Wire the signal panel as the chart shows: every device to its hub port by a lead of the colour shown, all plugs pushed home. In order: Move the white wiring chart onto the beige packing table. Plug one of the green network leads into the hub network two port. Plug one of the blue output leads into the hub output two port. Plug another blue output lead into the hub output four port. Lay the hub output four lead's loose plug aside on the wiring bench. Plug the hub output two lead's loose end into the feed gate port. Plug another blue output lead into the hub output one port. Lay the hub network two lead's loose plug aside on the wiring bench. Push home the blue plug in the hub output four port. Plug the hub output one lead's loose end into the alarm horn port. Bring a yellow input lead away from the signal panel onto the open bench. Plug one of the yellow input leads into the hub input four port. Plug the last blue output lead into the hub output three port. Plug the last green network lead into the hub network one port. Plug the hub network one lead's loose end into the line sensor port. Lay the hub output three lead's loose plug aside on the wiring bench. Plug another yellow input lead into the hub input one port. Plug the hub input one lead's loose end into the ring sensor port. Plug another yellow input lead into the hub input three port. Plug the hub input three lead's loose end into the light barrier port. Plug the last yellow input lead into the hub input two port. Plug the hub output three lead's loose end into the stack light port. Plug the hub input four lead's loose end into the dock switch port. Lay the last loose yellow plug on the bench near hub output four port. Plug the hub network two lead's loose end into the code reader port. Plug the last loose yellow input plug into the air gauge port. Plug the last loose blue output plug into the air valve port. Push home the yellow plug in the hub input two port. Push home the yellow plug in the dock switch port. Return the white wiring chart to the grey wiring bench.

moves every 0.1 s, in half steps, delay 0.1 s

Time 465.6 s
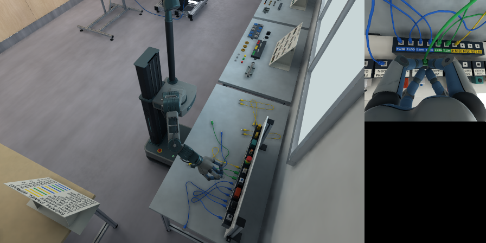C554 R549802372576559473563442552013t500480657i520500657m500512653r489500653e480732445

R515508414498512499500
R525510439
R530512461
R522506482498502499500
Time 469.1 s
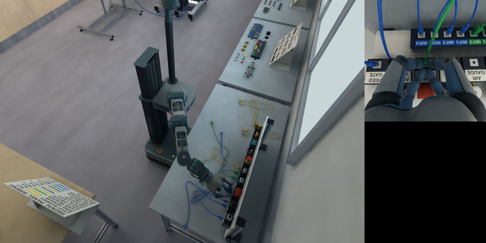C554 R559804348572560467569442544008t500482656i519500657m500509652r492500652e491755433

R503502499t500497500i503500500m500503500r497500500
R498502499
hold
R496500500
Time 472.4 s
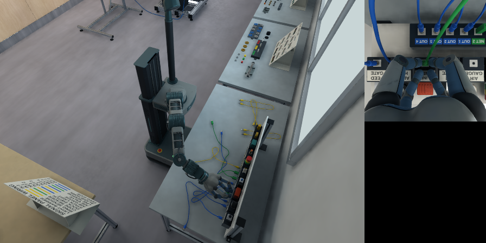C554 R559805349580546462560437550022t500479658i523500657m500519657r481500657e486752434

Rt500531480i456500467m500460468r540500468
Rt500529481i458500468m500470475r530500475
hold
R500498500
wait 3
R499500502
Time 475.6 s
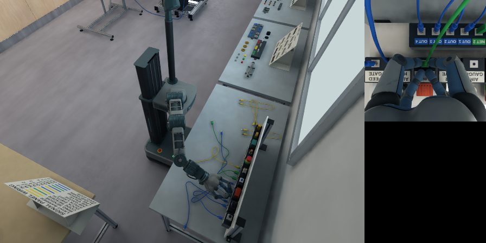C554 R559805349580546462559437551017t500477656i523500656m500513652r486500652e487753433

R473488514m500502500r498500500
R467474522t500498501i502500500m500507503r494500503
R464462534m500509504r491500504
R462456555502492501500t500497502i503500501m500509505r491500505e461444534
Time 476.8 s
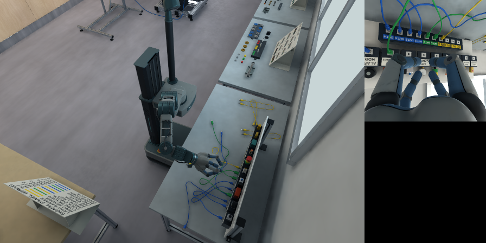C554 R546794384585552494541440569033t500474657i526500657m500526657r475500657e473736443

R514516580501460507500
R517516579499460506500
R519518580499460506500
R519520580498462508500
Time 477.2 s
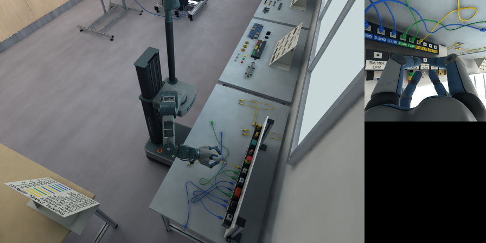C554 R549797402581556517523442578033t500474657i526500657m500526657r474500657e475737443

R520520578498462508500
R520520578497462505500
R521522577497462505500
R521522577497462507500
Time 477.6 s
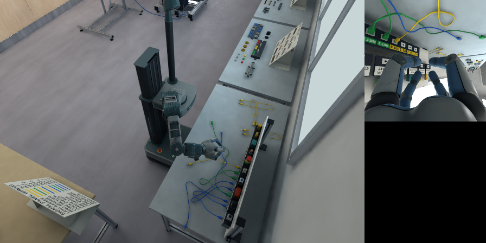C554 R553801419571560537504444583033t500474657i526500657m500526657r474500657e481737443

R521524577497462507500
R522526575497462507500
R522526575496462505500
R522526573496462505500
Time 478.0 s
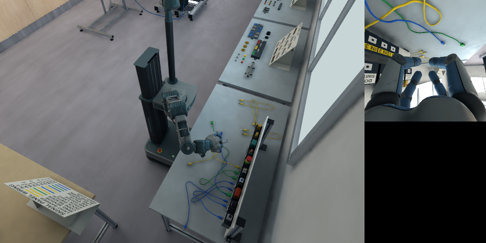C554 R557807436555564553483446582033t500474657i526500657m500526657r474500657e490737444

R522526573496462505500
R521530570494462504500
R521530570494462504500
R521532568494464504500
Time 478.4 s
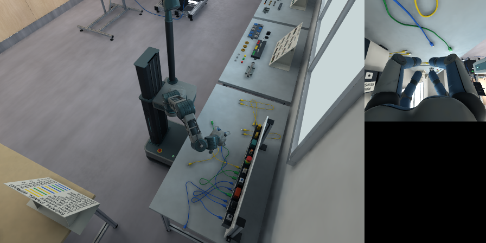C554 R561813452537568564462448576033t500474657i526500657m500526657r474500657e500738446

R520534565494464504500
R519536562492462503500
R519538558493464501500
R515546547495472502500
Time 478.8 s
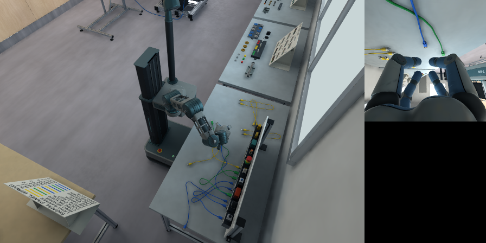C554 R565820466516571568443451565033t500474657i526500657m500526657r474500657e511740451

R510548534497482501500
R504532520497492501500
hold
R500500500
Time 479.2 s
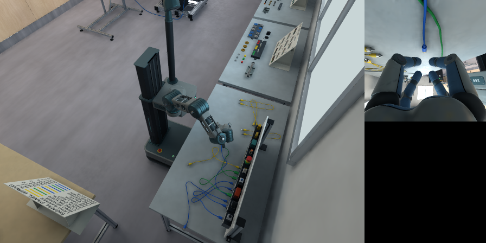C554 R567829474505573568434452557033t500474657i526500657m500526657r474500657e518744453

hold
R502502501503500499500
R502512501512500499500
R504526502521500497500
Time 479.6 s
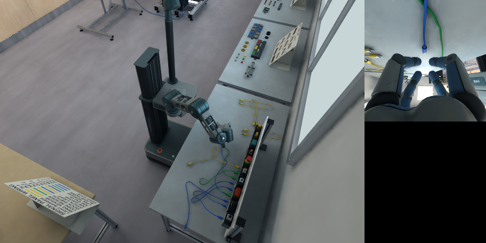C554 R567829474506573568434452557033t500474657i526500657m500526657r474500657e518744453

R504536502526502497500e529556458
R502534501523502498500e529552463
R501528503514500498500e522536477
R501524503e511520492
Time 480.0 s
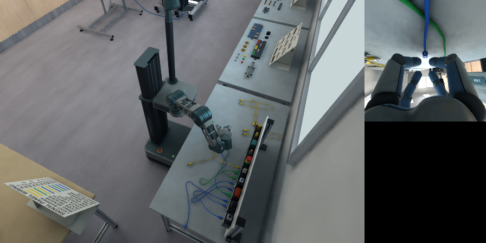C554 R568835475507561579433444549033t500474657i526500657m500526657r474500657e523755445

R499516502e505506498
R500510500t500505500i495500500m500495500r504500500e504498500
R501506498
R499506497t500505500m500495500
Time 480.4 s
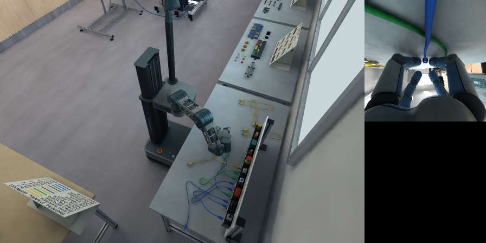C554 R568839475507559581433443548031t500475657i525500657m500525658r475500657e525757444

R499506497t500505500i495500500m500495500r504500500
R500506496t500499500i501500500m500496500r504500500
Rt500499500i501500500r504500500
Rt500502499i498500499m500498499r501500499
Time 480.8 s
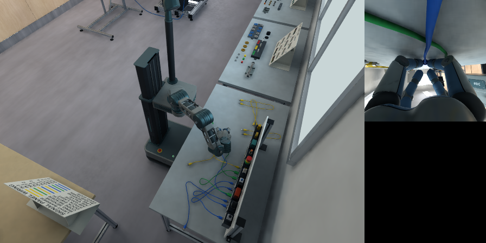C554 R568840475507559581433443547020t500480658i520500657m500519658r480500657e526758444

R501504498t500505498i493500497m500494496r505500497
Rt500506498i492500497m500493496
hold
Rm500498499
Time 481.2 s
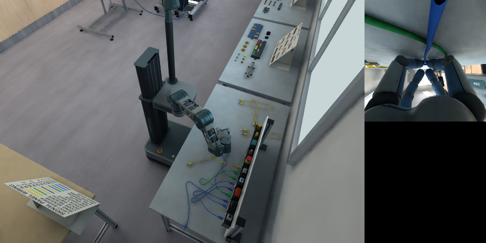C554 R568840475507559581433443548013t500481657i519500657m500513654r485500655e526758444

hold
hold
R500496500
R500486500
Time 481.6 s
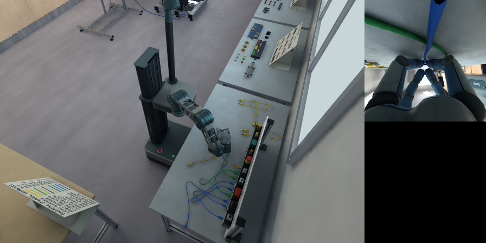C554 R568840475507559580433443548012t500481657i519500657m500512654r485500654e526758444

R496472498t500504499i494500498m500501501r499500501
R488460497502496501500t500503499i496500498m500503501r497500501e501468503
R467450491502486501500e501458503
R446446487500478500500m500502501e496456503
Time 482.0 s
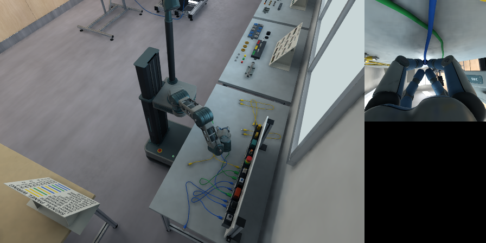C554 R566834474506559581432443546014t500481658i520500657m500513655r484500655e525754444

R423452480500474500500e486460502
R408464475500470500500i494500498r501500500e479470498
R399482474501468503500t500504498m500498500
R398498473501468503500t500505498i493500497m500498499r503500499
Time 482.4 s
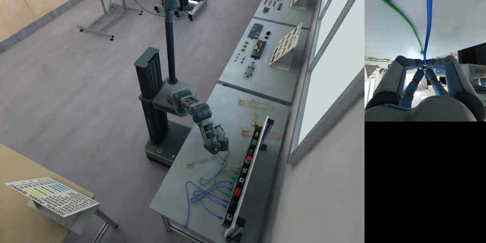C554 R549824469491559580424444533015t500481658i520500657m500514655r483500655e522745445

R408520475500470500500i492500497m500497499
R425536481500472500500
R452542490500482500500
R478540494499492502500
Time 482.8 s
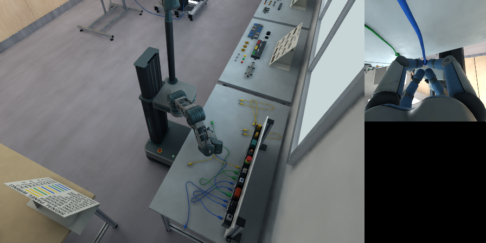C554 R530829465475559577419443517012t500481657i519500657m500512654r485500655e513747442

R492526498
hold
Rt500504498i494500497m500501500r499500500
Rt500503499i496500498m500503501r498500501
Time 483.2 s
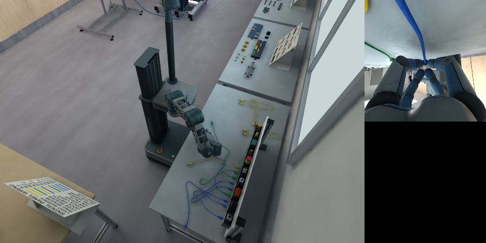C554 R528834464473559576419443515012t500481657i519500657m500511654r485500655e511751441

hold
Rr498500501
R501500498
hold
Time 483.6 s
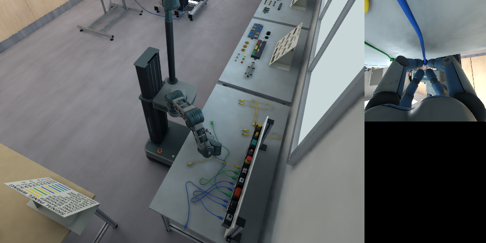C554 R528834464473559576419443515015t500480658i520500657m500514655r484500655e511751441

hold
hold
R499510502
R497522501
R497526501
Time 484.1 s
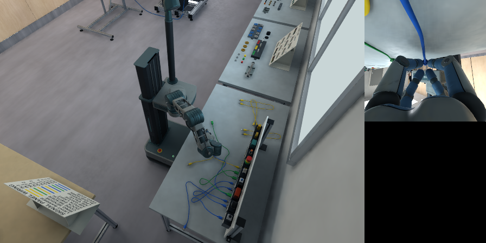C554 R528835464473559576419443515015t500480658i520500657m500514655r483500655e511752441

R499522502t500503499i496500499
R502514501t500501500i499500500
Rt500499500i501500500m500501500r499500500
R500502500t500497500i503500500m500504500r496500500
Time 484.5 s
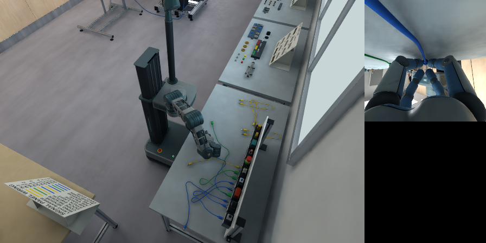C554 R528839464473559576419443515015t500480658i520500658m500514655r483500655e511756441

Rt500495499i505500499m500506500r494500500
R500498500t500494499i506500499m500508501r494500501
R499496502t500494500m500508502r495500502
R499496502
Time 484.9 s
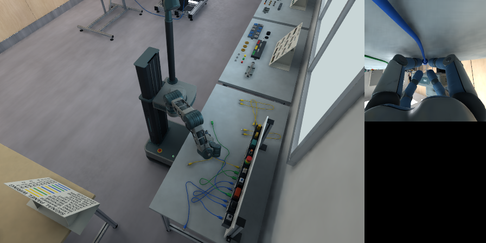C554 R528839464473559576419443515025t500476657i524500657m500519655r478500656e511756441

R499496502i501500500m500504501r498500501
R499496502t500499500i499500501
R499492502t500501500r499500500
R499482502t500502500r499500500
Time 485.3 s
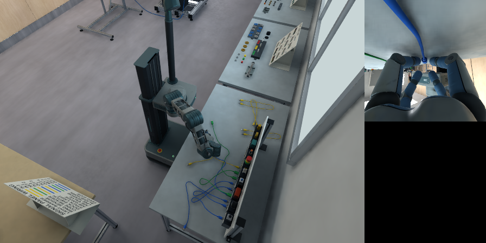C554 R528839465473559576419443516035t500472658i527500657m500525657r475500657e510755441

R500472500
R503460493
R506454487
R505468489
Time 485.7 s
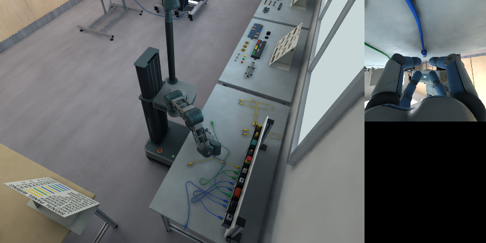C554 R528833464473559576419443516033t500474658i526500658m500526657r474500657e511750442

hold
hold
hold
R504482502488508497500
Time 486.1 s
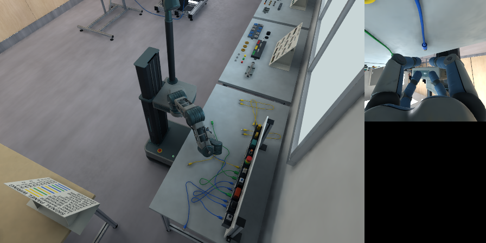C554 R529829463473559576419443516033t500474658i526500658m500526657r474500657e512748442

R507462503475516492500
R505452507471522491500
R508454506471524491500
R513458504474526494500
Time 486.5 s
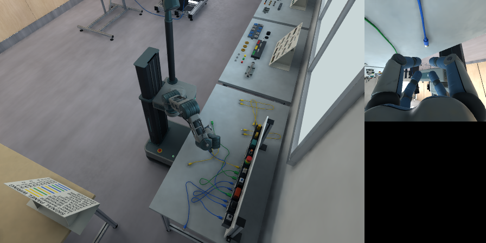C554 R530823463483570569419449531033t500474658i526500658m500526657r474500657e503738449

R511458505475528497500
R513462504477530498500
R516464503479532498500
R519466502482534500500
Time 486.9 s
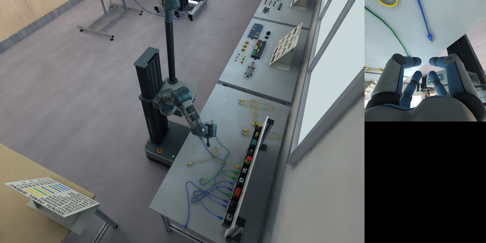C554 R533814464498583556427460556033t500474658i526500658m500526657r474500657e492726462

R521468503484534501500
R521472503488536501500
R521474503490536502500
R523478502489536504500
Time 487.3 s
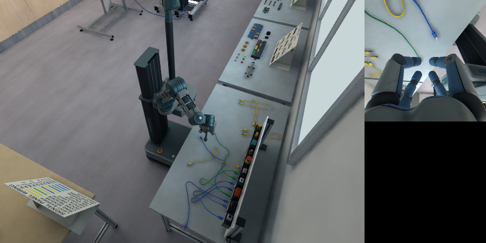C554 R538808464510589545445468577033t500474658i526500658m500526657r474500657e485718472

R523482502489536504500
R522484504492536503500
R521484503492536503500
R523486502491536505500
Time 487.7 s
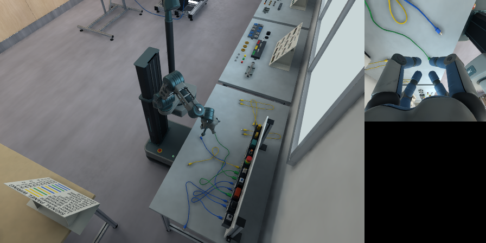C554 R543804465519592535468472591033t500474658i526500658m500526657r474500657e482714479

R522488504493536505500
R522488504496536505500
R523488502496536505500
R521490502496538505500
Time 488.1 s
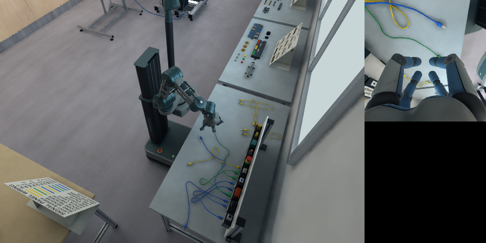C554 R548801465523594524495476597033t500474658i526500658m500526657r474500657e480712485

R523492502496538505500
R522492504496536505500
R522492504497536505500
R522492504498538504500
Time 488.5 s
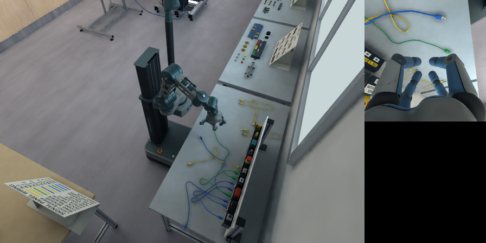C554 R553799465525596515523479595033t500474658i526500658m500526657r474500657e480710489

R521492502498538504500
R521492503498536504500
R522494504498536504500
R522494506499538502500
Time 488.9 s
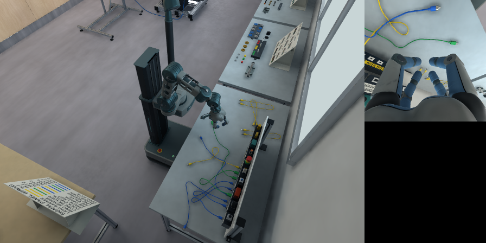C554 R557798465525597507549481585033t500474658i526500658m500526657r474500657e481709491

R519494507499538502500
R519494507499538502500
R522494506500536500500
R521494508500536500500
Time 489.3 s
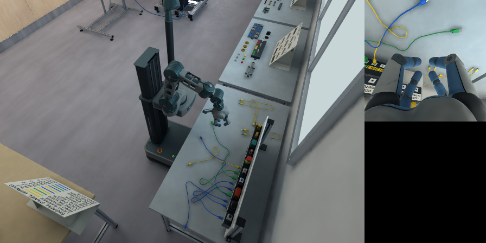C554 R562796466525597499572483568033t500474658i526500658m500526657r474500657e483709492

R518494509500538500500
R517496511500538500500
R517496511500536500500
R515496510500536500500
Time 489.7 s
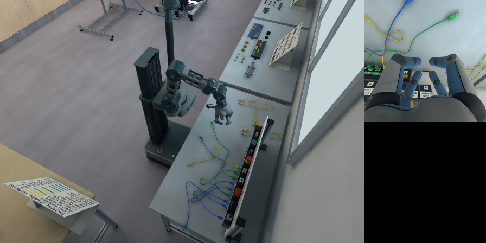C554 R566795468523597493587482545033t500474658i526500658m500526657r474500657e485709493

R515496510498538499500
R514496511498538499500
R514496513500536500500
R513498511500536500500
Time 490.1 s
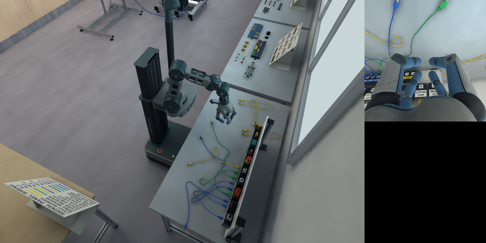C554 R569794470521597486596482519033t500474658i526500658m500526657r474500657e489709494

R512498512498538499500
R511498514498538499500
R511498514498538499500
R509500513498538499500
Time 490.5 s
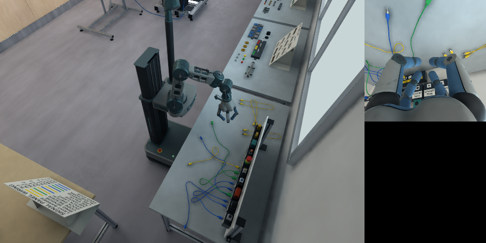C554 R571794473517597480598481492033t500474658i526500658m500526657r474500657e493709495

R508500515498536499500
R507500517498536499500
R507502517498538499500
R507502517497538501500
